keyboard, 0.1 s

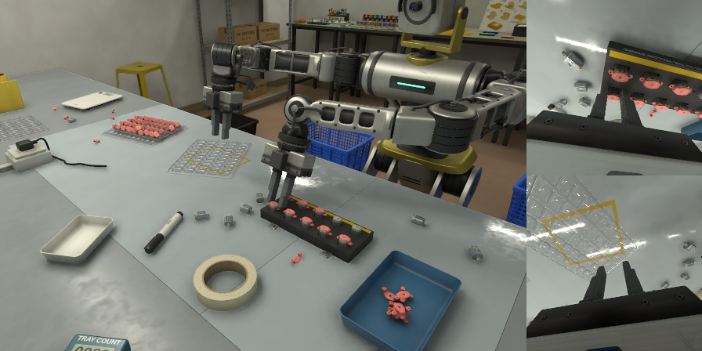R -127 374 937, -12 98 -13, 73 0 -68, 31. L 24 442 691, -26 93 -27, 74 1 -68, 23. Base. Camera 486, -1 48 88, 100 2 0

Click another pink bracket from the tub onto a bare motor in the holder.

L> f3 x23
